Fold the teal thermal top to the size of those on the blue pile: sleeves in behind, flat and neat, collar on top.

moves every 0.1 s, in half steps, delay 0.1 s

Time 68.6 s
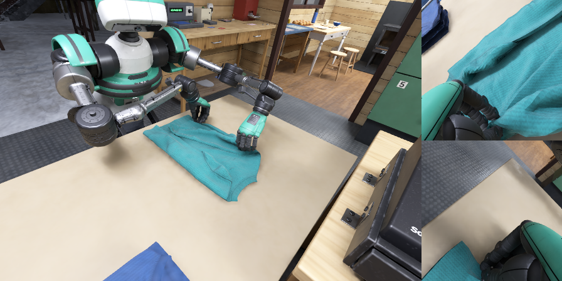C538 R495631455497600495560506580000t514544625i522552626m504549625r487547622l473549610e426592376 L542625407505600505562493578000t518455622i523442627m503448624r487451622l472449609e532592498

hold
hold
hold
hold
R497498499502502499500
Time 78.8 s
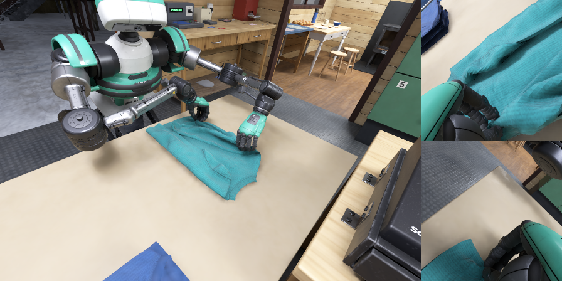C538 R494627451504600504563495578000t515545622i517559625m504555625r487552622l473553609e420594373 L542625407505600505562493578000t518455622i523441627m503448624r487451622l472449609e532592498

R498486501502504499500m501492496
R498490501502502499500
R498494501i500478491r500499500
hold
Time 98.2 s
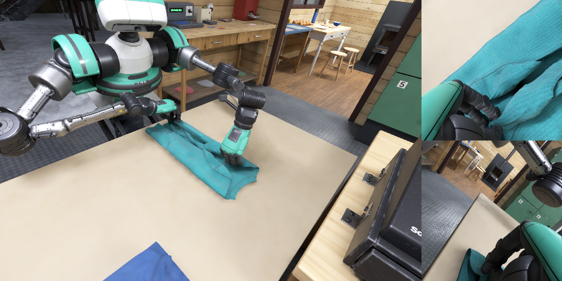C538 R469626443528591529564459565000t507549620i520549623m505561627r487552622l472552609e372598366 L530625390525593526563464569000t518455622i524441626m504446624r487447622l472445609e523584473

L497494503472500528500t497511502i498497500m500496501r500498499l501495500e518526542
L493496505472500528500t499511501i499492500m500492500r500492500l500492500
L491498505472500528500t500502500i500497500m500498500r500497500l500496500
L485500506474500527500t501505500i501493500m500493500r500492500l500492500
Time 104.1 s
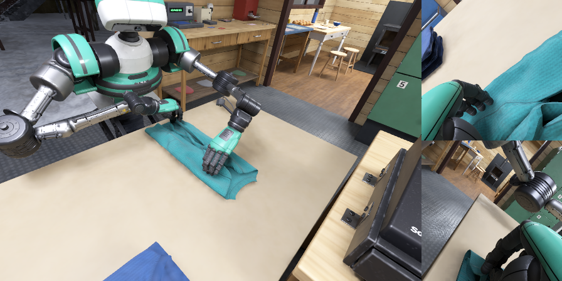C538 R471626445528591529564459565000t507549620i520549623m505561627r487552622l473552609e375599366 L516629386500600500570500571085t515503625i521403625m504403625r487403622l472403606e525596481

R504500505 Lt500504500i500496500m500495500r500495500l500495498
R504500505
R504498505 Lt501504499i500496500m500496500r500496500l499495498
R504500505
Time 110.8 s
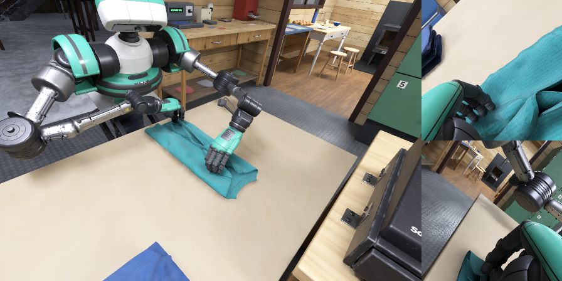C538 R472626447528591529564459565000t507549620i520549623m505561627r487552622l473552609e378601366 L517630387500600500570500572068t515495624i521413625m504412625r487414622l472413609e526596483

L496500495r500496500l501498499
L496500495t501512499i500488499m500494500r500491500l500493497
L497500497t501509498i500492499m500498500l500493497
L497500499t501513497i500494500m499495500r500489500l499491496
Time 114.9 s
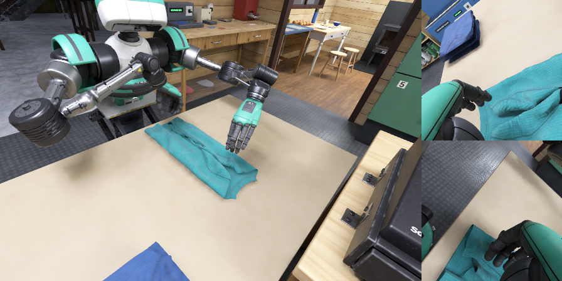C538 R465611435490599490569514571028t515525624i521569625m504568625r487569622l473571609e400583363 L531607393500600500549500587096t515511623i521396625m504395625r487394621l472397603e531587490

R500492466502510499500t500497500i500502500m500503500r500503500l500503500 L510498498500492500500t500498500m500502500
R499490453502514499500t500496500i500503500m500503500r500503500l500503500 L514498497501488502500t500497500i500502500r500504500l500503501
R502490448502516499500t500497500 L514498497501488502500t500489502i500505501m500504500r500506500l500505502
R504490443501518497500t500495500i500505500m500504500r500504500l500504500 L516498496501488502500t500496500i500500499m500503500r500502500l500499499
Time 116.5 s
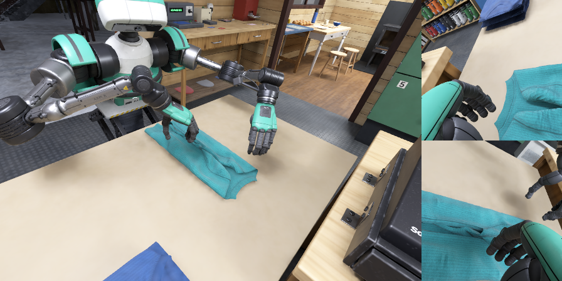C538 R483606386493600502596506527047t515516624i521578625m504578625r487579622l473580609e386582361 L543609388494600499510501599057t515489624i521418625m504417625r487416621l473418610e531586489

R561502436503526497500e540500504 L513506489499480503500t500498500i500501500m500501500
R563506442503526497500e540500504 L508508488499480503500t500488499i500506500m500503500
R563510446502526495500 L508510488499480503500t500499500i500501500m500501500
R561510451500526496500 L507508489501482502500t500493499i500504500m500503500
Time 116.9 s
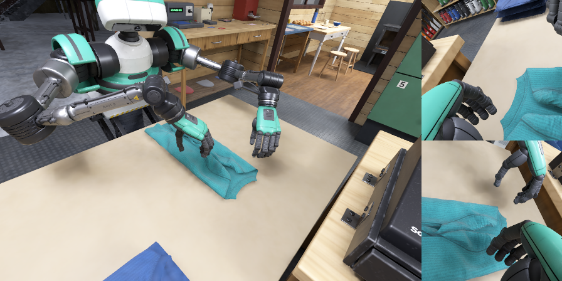C538 R495607372495600506600504509047t515516624i521578625m504578625r487579622l473580609e394581361 L546610386492600498496501600049t515485624i521422625m504420625r487421621l472419609e530585489

R558510457503524497500 L505508490501482502500t499504500i500498500m499500500
R555510464503524497500 L503508490499482503500
R553512469501524497500 L501510491499482503500m500499500
R548512475500522496500 L502510493501482502500
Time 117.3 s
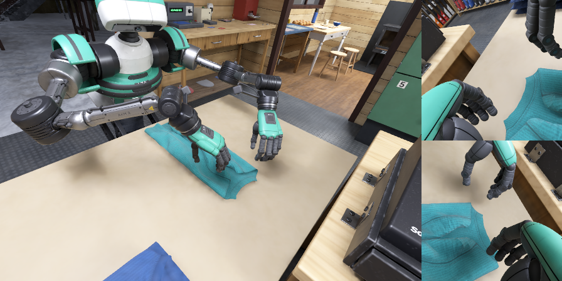C538 R507610363498600509600503491047t515516624i521578625m504578625r487579622l473580609e403582363 L547612383491600497483501598045t515483624i521423625m504422625r487421621l472419609e530586488

R543514479500522496500 L500510494501484502500
R537516484501520497500 L500510494501484502500
R533514490503518497500 L498508494501486502500
R529512493503518497500 L498508494499486503500
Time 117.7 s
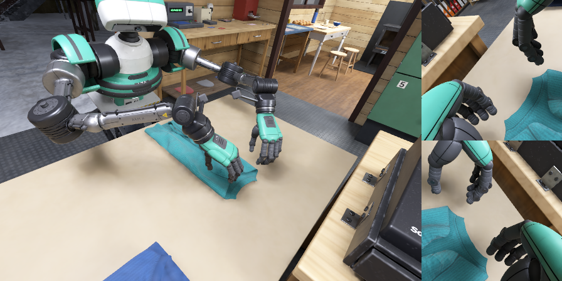C538 R517613358501600510597501476047t515516624i521578625m504578625r487579622l473580609e410582365 L547614382490599496471500596048t515485624i521422625m504422625r487421621l472419609e530587487

R525514497501516497500 L497508497499488503500
R520512501501514497500 L499508496501488502500
R513512501501512497500 L499506498500490500500
R509506501500508500500
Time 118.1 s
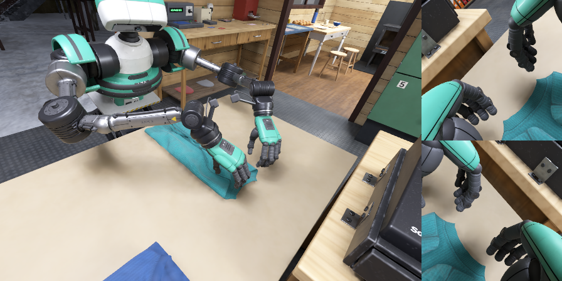C538 R522616357504599511594500465047t515516624i521578625m504578625r487579622l473580609e414583367 L547616381488599495462500593048t515485624i521422625m504422625r487421621l472419609e529588487

L498500501
R501498502
hold
hold
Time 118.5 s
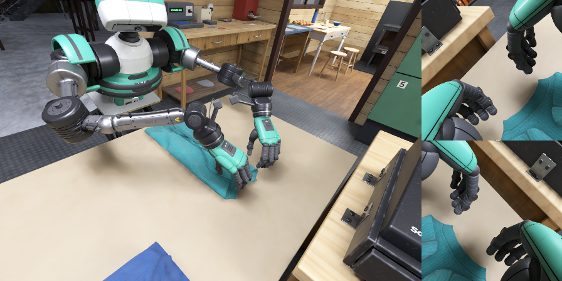C538 R523617357504599511592500462047t515516624i521578625m504578625r487579622l473580609e415583368 L547617381489599495460500592048t515485624i521422625m504422625r487421621l472419609e529588487

hold
R497502497500502500500 L501502502501498502500
R496506495502506499500e492496497 L501508504501494502500
R493512494502508499500 L501512504503492501500
R493514494501510502500 L502514506503490501500
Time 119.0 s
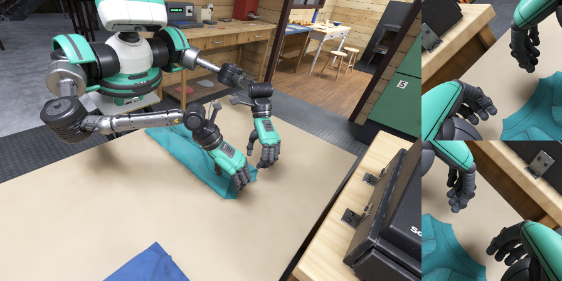C538 R523618356505599512591500459047t515516624i521578625m504578625r487579622l473580609e415583367 L547618381488599495458500591048t515485624i521422625m504422625r487421621l472419609e529588487

R494518496501510502500 L502516506501490502500
R496518495503510501500 L502520506501490502500
R494522496503512501500 L501522504501488502500
R494524496501512502500 L501524502501488502500
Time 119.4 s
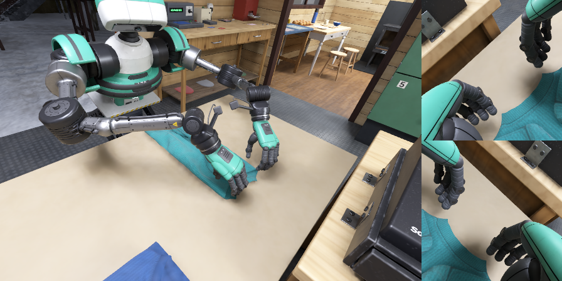C538 R522621355505599513588502453047t515516624i521578625m504578625r487579622l473580609e414584367 L547622382487599495451498587048t515485624i521422625m504422625r487421621l472419609e529590488

R497526497501512502500 L501524502501488502500
R499526496503512501500 L499524503503488501500
R499524498503510501500 L499524503503490501500e501502502
R497522499501510502500 L499524503501492502500
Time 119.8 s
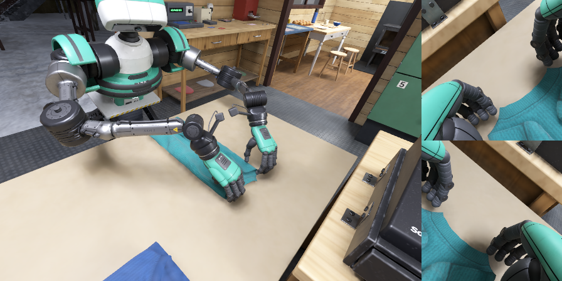C538 R521627355505599513584503446047t515516624i521578625m504578625r487579622l473580609e413586367 L547627382487599495444497583048t515485624i521422625m504422625r487421621l472419609e529592488

R498520501501508502500 L501518502501492502500
R501518502500506500500 L500516500500492500500
R500510500500504500500
L500504500
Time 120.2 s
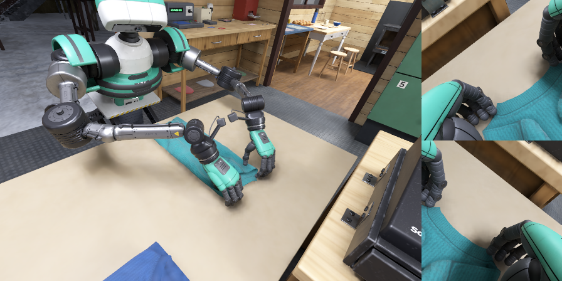C538 R521631355505599513581504441047t515516624i521578625m504578625r487579622l473580609e414588368 L547631382486599494439496579048t515485624i521422625m504422625r487421621l472419609e529592489

hold
hold
R500502500499500498500
R500504500499500496500t500501500i500498500m500499500r501498500l500499500 L498504501497500499500t500498500i500501500m500502500r500502500l500502500
R498504501t500506500r501494500l500495500 Lt501492500i500503500r500506500l500506500
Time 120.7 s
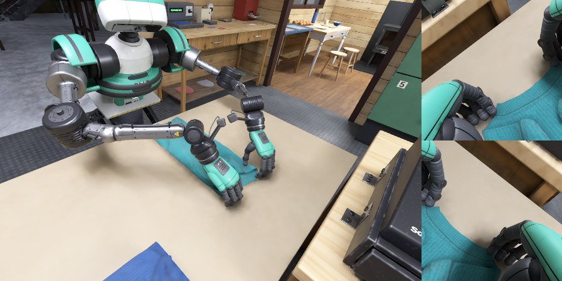C538 R521631355505599513581504441047t515516624i521578625m504578625r487579622l473580609e414588368 L547631382487599494439496579048t515485624i521422625m504422625r487421621l472419609e529593489

Rt500511499i500495500m500498500 Lt501484498i500507499m500503500
Rt501515498i500494499m500497500l500496500 Lt502479496i500510498m500505499r500505500
Rt501510498r500497500l500497500 Lt501486497i500508499r500504500l500504500
Rt500506499i500496500m500496500r500496500l500496500 Lt500495499i500504500m500504500r500505500l500504500
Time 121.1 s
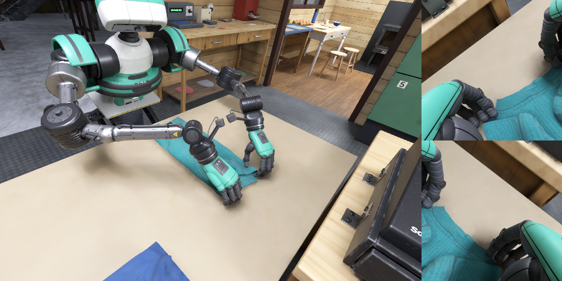C538 R520632355506599513581503441036t515524624i521574625m504576625r488573622l472576609e413588367 L547631382487599493439498579030t516472623i521429624m504425625r487427621l472425609e529593489

Rt500501500l500496500 Lt499503502m500503501r500505500l500505500
Rt499499501i500499500r500497500l500497500 L501502502t499504502i500499501r500503500
Rr500497500l500497500 Lt499507502i500498501m500500501r500499500l500499500
R500502500i500499500m500498500l500497500 Lt499508502i500497501m500500501r500497500
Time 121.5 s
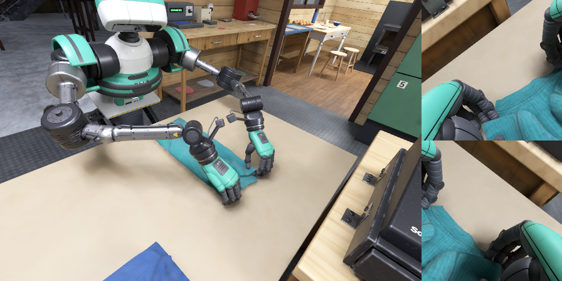C538 R520632355506599513581503441028t516529623i521570625m504572625r488569622l472571609e413588367 L547631382487599493439498580023t516468623i521432624m504429625r488432621l472430609e529593489

Lt499508501r500497500l500497500
Rt500504499i500497500m500497500r500498500 Lt500505501i501500500m500502500r500500501l501500500
Rt500510497i500494499m500496499l500499500 Li500501500r500501500
Rt501519494i500489497m500494498l500499500 L499504503t500501500i500501500m499500500r500504500l500504500
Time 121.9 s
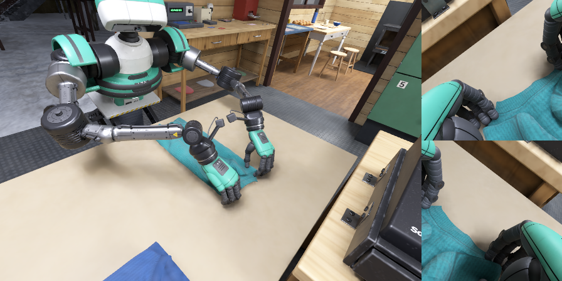C538 R520632355506599513581503441026t516529623i521569625m504571625r488567622l472569609e413588367 L547631382487599493439498580030t515474624i521430625m504429625r487429622l472428609e529593489

Rt502521493i499488497m500493498r499498500l500498500 Lt500490498i500505499m500502499r500505500l500505500
R500500500t501514495i499492498l500498500 Lt501480495i500510498m500505499
Rt500504499i500498500m500497500r500497500l500497500 Lt502474491i499514496m500507498
Rt500502500i500497500m500498501r500497500l500497500 Lt503474489i499515496m500509498r500502500l500502500
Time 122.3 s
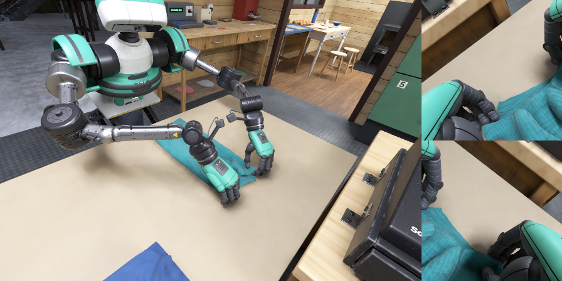C538 R520632355506599513581503441003t517544619i520560623m504564623r487565622l472567609e413589367 L547631383487599493439498580018t515467622i521435624m504432624r488434622l473432609e529593490

Rt499499501i500498500m500499501r500497500l500497500 Lt502485494i499510497r500504500l500503500
Rt500504499i500495499m500497500r500497500l500497500 Lm500505499r500504500l500504500
R498500501t500503499i500496499r500497500l500497500 Lt501491497r500504500l500504500
Rt500509497i500493498m500496499 Li500510497m500504499r500504500l500504500
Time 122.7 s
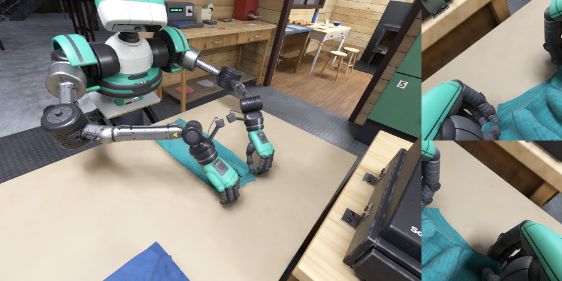C538 R520632355506599513581503441003t517543620i521560624m504563624r487561622l472563609e413588367 L547631383487599493439498580000t516454619i520440624m504438623r488438622l473436609e529593490

Rm500496499 Lt501493497i500509497
Rl500499500 Lt501495499i500508498m500504500l500502500
Rt501516492i499488496m500495498r500499500l500499500 Lt501490496i500511497m500505499r500502500
Rt501516493r500498500l500498500 Lt501489496l500501500
Rt502520490i499485495m500494498 Lt502482491i500516494m501508497r500502500l500502500
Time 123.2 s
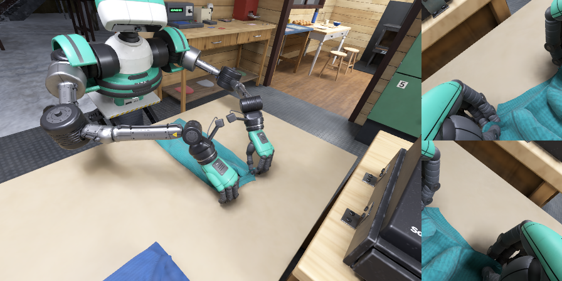C538 R520632355506599513581503441000t517545620i521560624m504560624r487559622l472561609e412588367 L547631383487599493439498580000t517454620i521440625m504439624r488442622l472440609e529593490

Rt502522489i500484494m500493498 Li499516494
Rt502522488i500483494r500499500l500499500 L499502503t502480489i499518493m501508497r500502500l500502500
Rt502523487i500482493m501493497r500498500l500498500 Lt502479489m500508497
Rm501492497 Li499519493l500501500
Rt502523487 Lt502478488r500501500l500501500
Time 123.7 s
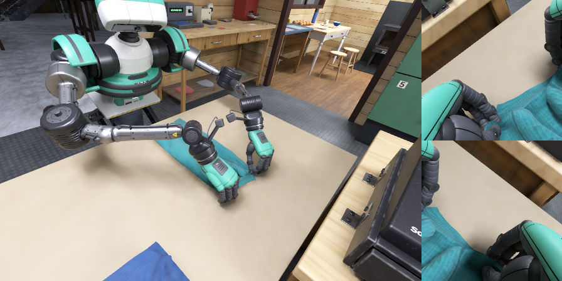C538 R520632355506599513581503441000t517546620i522559625m504558624r487556622l472558609e412588367 L547631383487599493439498579000t517453620i522440625m504442624r488445622l472442609e529593490

R499502503r500499500 Li498520492m500508497r500502500l500502500
Ri497482493l500499500 Lt502478488i498521492m501509497
Rt502524487
R500500500r500499500 Lt502477487l500501500
Ri500481492m500492497 Lm500508496r500501500l500501500
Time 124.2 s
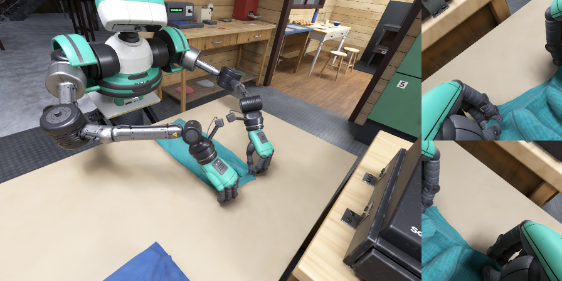C538 R520632355506599513581502441000t516546620i520559625m504558624r487555622l472557609e412589367 L547631383487599493439498579000t518452620i525441626m505443625r488446622l472444609e529593490

Rl500499500
Rt503524487m501491497 Ll500501500
Rr500499500 Lm500508496
Rt502524487 Lr500501500
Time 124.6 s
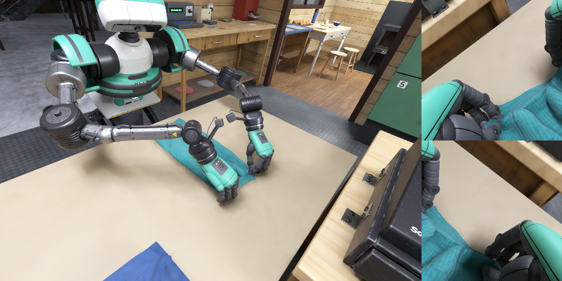C538 R520632355506599513581503441000t518546621i524559625m504558625r487554622l472556609e412589367 L547631383487599493439498580000t518451620i526441626m504444624r488447622l472445609e529593490

R500498500 L500498500
R500492500i496480492m500491496 L500492500i494520491
R502486499l500499500 L502486499t501480490i494519492m501507497
R502482499t502524486 L502480499t500488494i494515494m501504498
R500478500t502525486m501491496r500499500 L500476500t499495498i495511496m501502499
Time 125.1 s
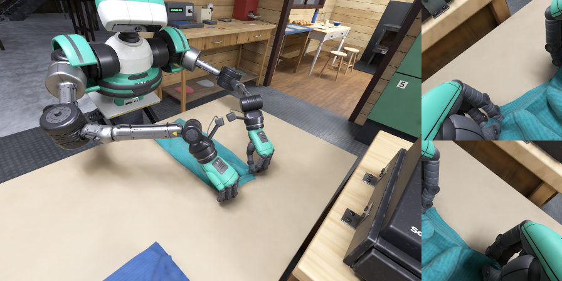C538 R520631355506599513581503441000t517546621i522559625m504557625r487553622l472556609e412588367 L547630383487599493439497579000t518451620i526441626m503445624r488448622l472446609e529593490

R497474499499498498500 L500474500499502498500i496512496m501503499l500501500
R499472498 L500474500
R500474500e499482498 L500474500
R501474502 L500472500
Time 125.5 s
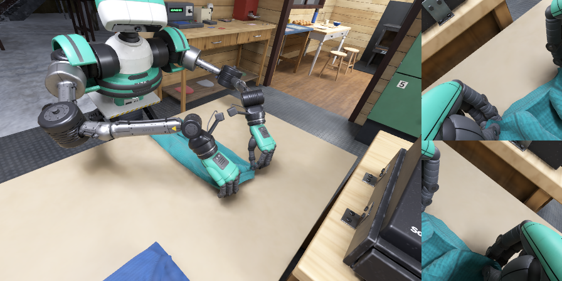C538 R520626355507599513581502442000t517547621i522559626m504557625r487553622l472555609e412586367 L547625383488599493440498580000t517451620i522440626m504444625r488448622l472446610e530591489

R500470500m500490496 L502470499t500494498
R499470498497498499500 L502472499498502501500
R499472498 L502472499
R500472500i498479491l500499500 L501472502499502498500
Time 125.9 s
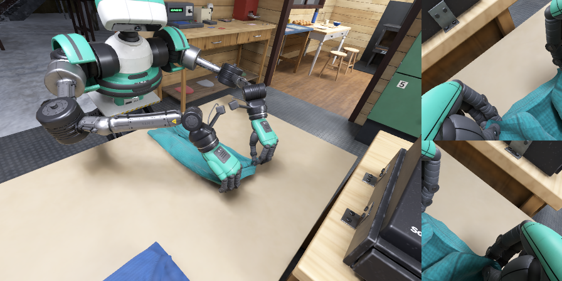C538 R520620355507599512581501442000t517546621i522559626m503557625r487552622l472555609e413583366 L547619383488599493440498580000t516451620i522440626m504444625r488448622l472447609e530589489

R500470500r500499500 L500470500
R500472500500498500500 L500470500
R500474500t502526485 L500474500
R500476500 L500476500500502500500
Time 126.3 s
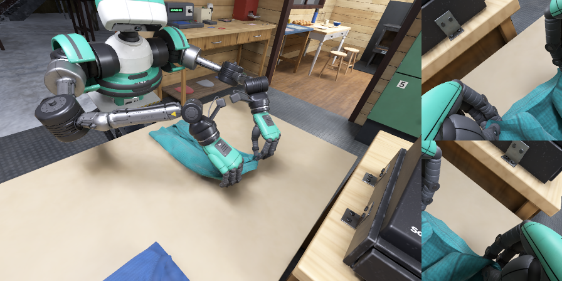C538 R520614354507599512582501443000t518546621i524559626m503556625r487552622l472554609e413581366 L548613383488599492441499581000t517451621i522440626m504444625r488448622l472447609e530586488

R499476498499500498500 L500478500
R499480498 L500478500
R499482498 L500482500
R500488500 L500488500497500499500
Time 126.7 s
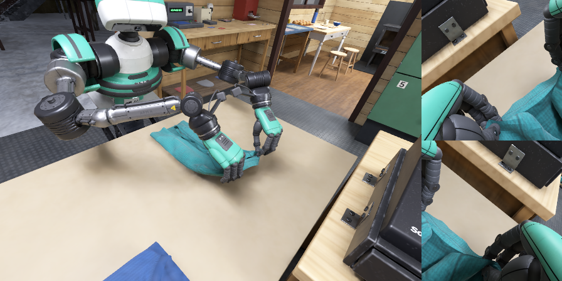C538 R521610354508599511582500443000t518547621i524559626m503556625r487552622l472554609e413579366 L548609383488599492442499581000t517451621i522440626m504444625r488448622l472447609e530585487

L500494500
L501498502500500500500
hold
hold
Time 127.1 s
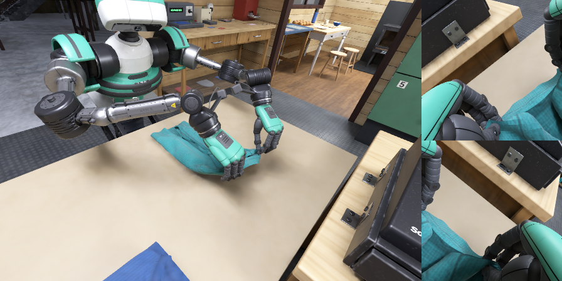C538 R521608354508599511582500443000t518547621i524559626m503556625r487552622l472554609e414579366 L548607382489599492442500581000t517451621i522440626m504444625r488448622l472447609e530584488

hold
hold
R495494504499498498500 L497496503497500499500
R490490508 L492490507
R487486511497500497500 L490486512497500497500
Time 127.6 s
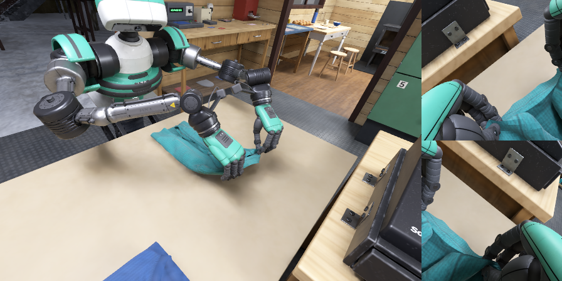C538 R520608355509599511583499444000t518547621i524559626m503556625r487552622l472554609e413579366 L548607383489599491442501581000t517451621i522440626m504444625r488448622l472447609e530584488

R486484514496500495500 L489484515497500497500
R484484515 L487484516497502497500e508494522
R482484515498498494500 L485482516495502498500
R481482518496500495500 L484482519494500496500
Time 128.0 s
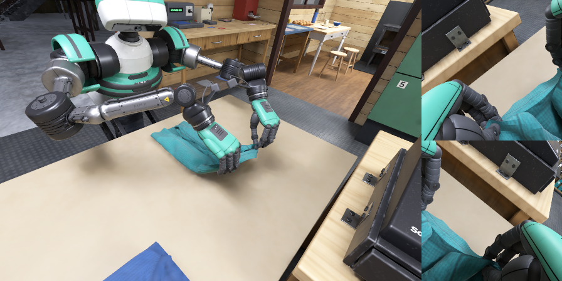C538 R517605357511599509583496444000t518547621i524559626m503556625r487552622l472554609e410579365 L545604386491599489442504582000t516451621i522440626m504444625r488448622l472447609e532584491

R479482519496500495500e473492491 L480482520494500496500
R478482521496500495500 L479480523494500496500
R476482522498498494500 L479482523495502498500
R474482523498498494500 L477482524495502498500
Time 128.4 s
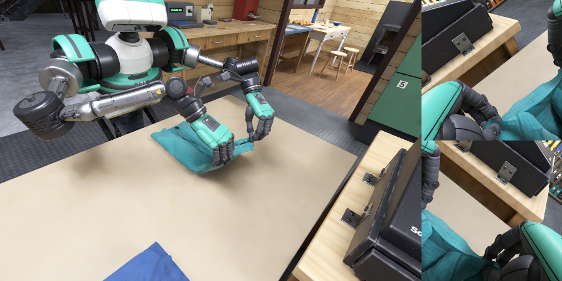C538 R514601361515599506582491444000t518547621i524559626m503556625r487552622l472554609e405578363 L541600390494599484443510581000t516451621i522440626m504444625r488448622l472447609e533584497

R474484523496498495500 L477484524494500496500
R474484523496500495500 L477484524494500496500
R474486523498500494500 L477486524494502496500
R476488522498500494500 L477488524
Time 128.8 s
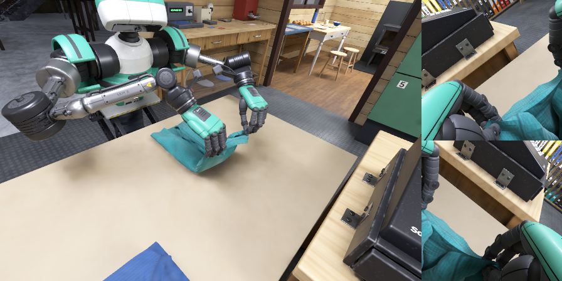C538 R509598366519598504582486445000t518547621i524559626m503556625r487552622l472554609e399578362 L537597394496598480443515581000t516451621i522440626m504444625r488448622l472447609e534584502

R478490521496498495500 L479490523497500497500
R480492520496498495500 L480490520497500497500
R481494518 L481492518495500498500
R482494515499500496500 L485494516497500497500
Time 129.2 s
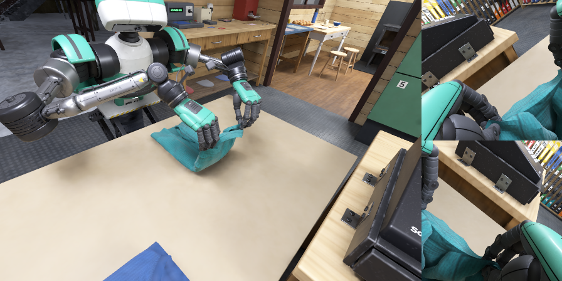C538 R505596370523597501582481446000t518547621i524559626m503556625r487551622l472554609e395579361 L532595398499597477444519581000t516451621i522440626m504444625r488448622l472447609e535585507

R485494512499500496500 L488496513
R492496507 L492498507499502498500
R497498503 L497498503
hold
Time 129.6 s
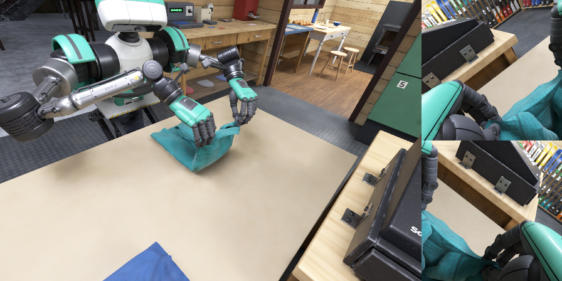C538 R502595372525597501582479446000t518547621i524559626m503556625r487552622l472554609e392579361 L530595400500597475445521581000t516451621i522440626m504444625r488448622l472447609e535585510

hold
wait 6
B498500500
B488500500
B472500500
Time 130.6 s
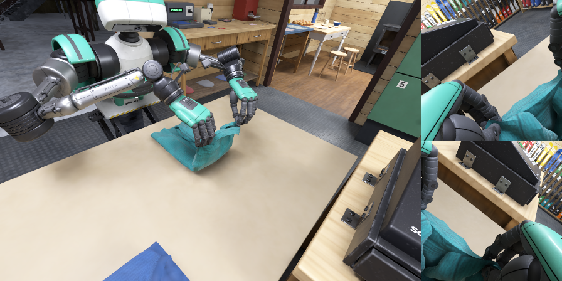C538 R502595372525597501582480446000t518547621i524559626m503556625r487552622l472554609e392579361 L530595401500597475445521581000t516451621i522440626m504444625r488448622l472447609e535585510

L494492507 B457500500
B448500500
B446500500
B452500500
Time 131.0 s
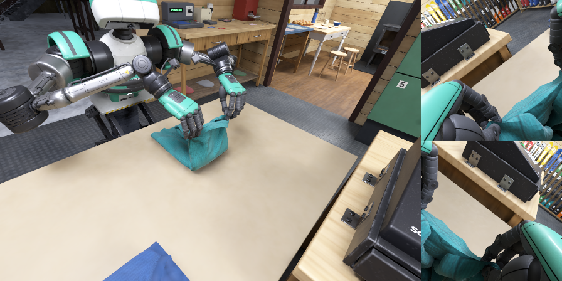C538 R491595383525597501582479446000t518547621i524559626m503556625r487552622l472554609e381579371 L519594411500597475445521581000t516451621i522440626m504444625r488448622l472447609e524585520

B465500500
B483500500
hold
R506504493 L506506493501500502500
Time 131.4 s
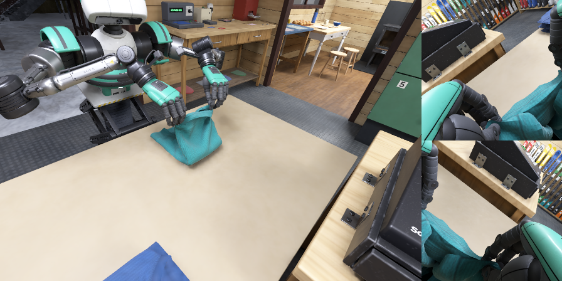C538 R480595394525597500582479446000t518547621i524559626m503556625r487551622l472554609e370579382 L507593423500597475445521581000t516451621i522440626m504444625r488448622l472447609e513585531

L505504496
hold
hold
hold
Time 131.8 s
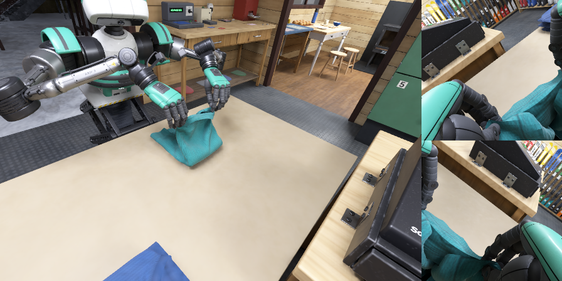C538 R481595393525597501582480446000t518547621i524559626m503556625r487551622l472554609e371579382 L509594421499597475445520581000t516451621i522440626m504444625r488448622l472447609e513585531

hold
hold
hold
hold
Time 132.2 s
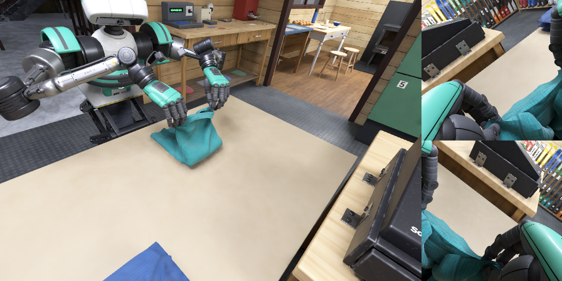C538 R481595393525597501582480446000t518547621i524559626m503556625r487551622l472554609e370579382 L509594422500597475445521581000t516451621i522440626m504444625r488448622l472447609e513585531

hold
hold
R500500500 L500500500
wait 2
R495502504499500498500 L495502504
R490504508499500496500 L490504508497500499500
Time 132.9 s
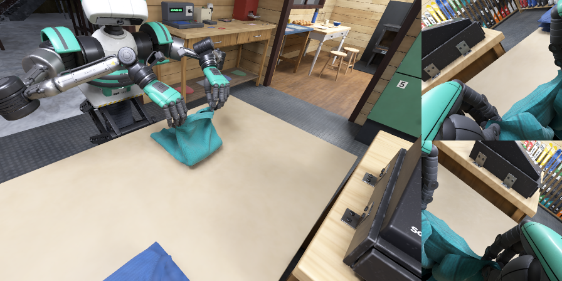C538 R481595393525597501582479446000t518547621i524559626m503556625r487551622l472554609e370579382 L509594422500597475445521581000t516451621i522440626m504444625r488448622l472447609e513585531

R487508511498500494500 L488508513495500498500
R484510515496500495500 L487510516494500496500
R483516517496500495500 L486516518494500496500
R481518518496500495500 L481518518494500496500
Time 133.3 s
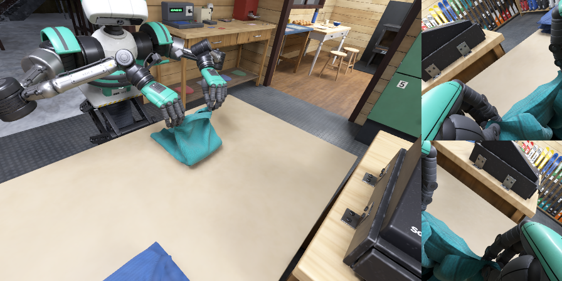C538 R479597395528596499581476447000t518547621i524559626m503556625r487551622l472554609e368580382 L507596424501596472445524580000t516451621i522440626m504444625r488448622l472447609e513586534

R479520519497498493500 L480520520494500496500
R478522521496498491500 L478522521492502495500
R478524521495500491500 L479526523492502495500
R479526523495500493500 L480526520492500497500
